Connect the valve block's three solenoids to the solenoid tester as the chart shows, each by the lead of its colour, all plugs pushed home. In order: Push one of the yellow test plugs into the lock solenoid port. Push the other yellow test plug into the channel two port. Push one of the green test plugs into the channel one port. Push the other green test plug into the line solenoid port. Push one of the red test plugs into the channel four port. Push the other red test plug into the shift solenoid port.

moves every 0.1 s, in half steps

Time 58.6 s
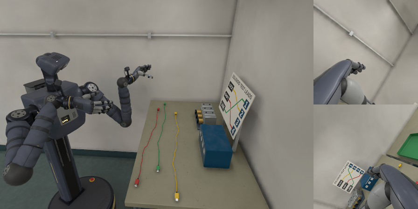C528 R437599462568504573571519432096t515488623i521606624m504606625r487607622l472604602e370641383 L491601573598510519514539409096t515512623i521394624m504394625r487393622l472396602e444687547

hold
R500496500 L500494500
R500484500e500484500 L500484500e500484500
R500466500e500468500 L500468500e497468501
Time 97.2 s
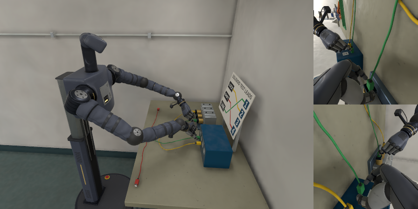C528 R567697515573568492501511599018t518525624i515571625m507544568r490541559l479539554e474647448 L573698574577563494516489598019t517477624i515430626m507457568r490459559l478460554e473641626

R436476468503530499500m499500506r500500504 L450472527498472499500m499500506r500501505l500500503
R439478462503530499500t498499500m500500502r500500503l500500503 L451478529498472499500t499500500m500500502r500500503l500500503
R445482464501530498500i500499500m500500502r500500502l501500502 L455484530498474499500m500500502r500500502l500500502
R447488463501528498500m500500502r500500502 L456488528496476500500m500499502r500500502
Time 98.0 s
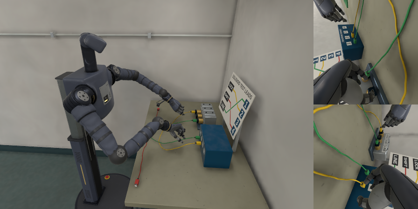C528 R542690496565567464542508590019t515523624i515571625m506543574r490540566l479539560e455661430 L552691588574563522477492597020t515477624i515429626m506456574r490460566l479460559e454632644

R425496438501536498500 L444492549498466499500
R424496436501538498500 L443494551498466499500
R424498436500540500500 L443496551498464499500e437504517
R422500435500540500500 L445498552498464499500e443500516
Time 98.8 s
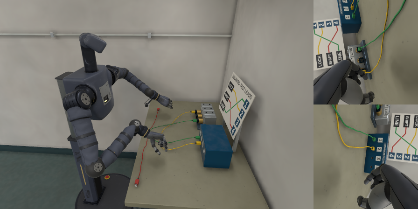C528 R508690467538568437584503555019t515523624i515571625m506543574r490540566l479539560e428671420 L528690611556563554433496574020t515477624i515429626m506456574r490460566l478461560e430630652

R428508433498538499500 L446508550498464499500
R429510434498538499500 L448510551498464499500
R433514436500538500500e449500485 L448512551498464499500
R434516439500538500500e452498484 L452514548498464499500
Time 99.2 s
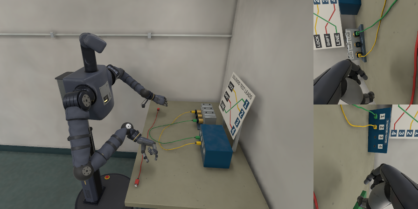C528 R493692452521568429596501529019t515523624i515571625m506543574r490540566l479539560e416672415 L516692622541564565416499554020t515477624i515429626m506456574r490460566l478461560e421630652

R435518440500538500500e452498487 L454516545499464502500
R439520442500538500500e454498492 L457520542499464502500
R447522447500538500500e459498495 L464522539498466499500
R458526457500534500500e469500501 L470524531498470499500
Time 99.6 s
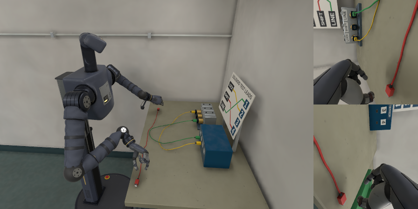C528 R480696440502568427600500502019t515523624i515571625m506543574r490540566l479539560e406671413 L507696631524565572405500531020t515477624i515429626m506456574r490460566l478461560e412636649

R468528468500528500500e476504505 L477524524498474499500
R481526480500522500500 L488522516500480500500
R490520490500516500500 L496520507500486500500
R498510496500508500500 L499512502
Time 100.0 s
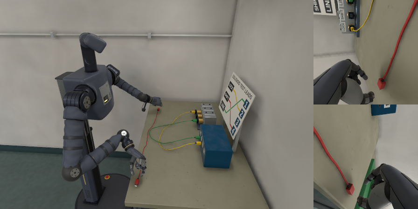C528 R476701436491569428599500488019t515523624i515571625m506543574r490540566l479539560e402672415 L504701633514566574402500518020t515477624i515429626m506456574r490460566l478461560e410643646

L498502499500498500500
L498500499
hold
R499504497 L501502503
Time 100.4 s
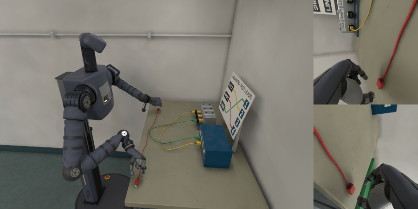C528 R476701436491569428599500488019t515523624i515571625m506543574r490540566l479539560e402673415 L504701633514566574402500518020t515477624i515429626m506456574r490460566l478461560e410644645

R500512493500502500500 L503510506500498500500
R497520489 L505520512500496500500
R498526492 L503528511500496500500
R500530493 L503530506500496500500
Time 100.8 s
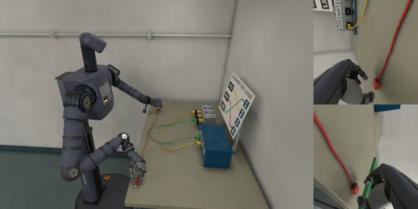C528 R475705435490569428599500486019t515523624i515571625m506543574r490540566l479539560e401672414 L505706636512566575401500515020t515477624i515429626m506456574r490460566l478461560e410646644

R499528497 L501528503
R498526499 L502524501
R500520500 L500520500
R500514500 L499514502e503502499
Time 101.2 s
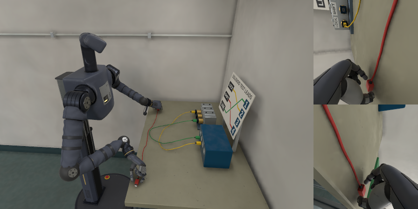C528 R475710434490569428599500487019t515523624i515571625m506543574r490540566l479539560e399673415 L505710636511566575401500515020t515477624i515429626m506456574r490460566l478461560e410650642

hold
hold
hold
Rt500504500i500496500 L501500498t500495500i500506500
R501500498
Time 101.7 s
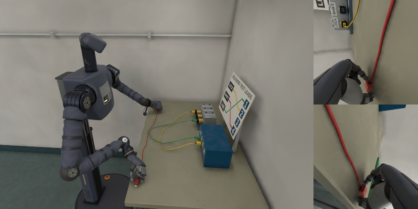C528 R475711434490569428599500487016t516525624i515569625m506543574r490540566l479539560e399673415 L505711636511566575401500515016t515475624i515432626m506456574r490460566l478461560e411649642

R501502498i500496500 L500502500i500506500
Rt500503500i500496500 Lt499496500i500506500
Rt500503500i500496500 Lt500496500i501506500
Rt500503500i500496500 L498500499t500496500i501506500
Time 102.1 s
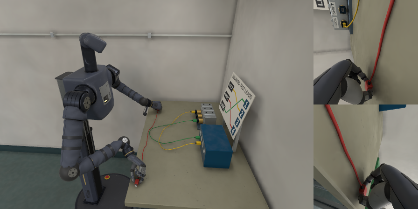C528 R475711434490569428599500487010t515529624i515564625m506543574r490540566l479539560e399673415 L505711636511566575401500515009t515471625i516438626m506456574r490460566l478461560e411650642

Rt500503500i500496500 Lt500498500i500504499
Rt500503500i500495500 Lt501491497i502511496m500500498r500499498l501500499
Rt500499500i500499500 Lt502484495i503516494m500500497r500500497l501500497
R502498501t501506499i501494498m500500499l500500499 L503498499t502482494i503517493m500500497r500500497
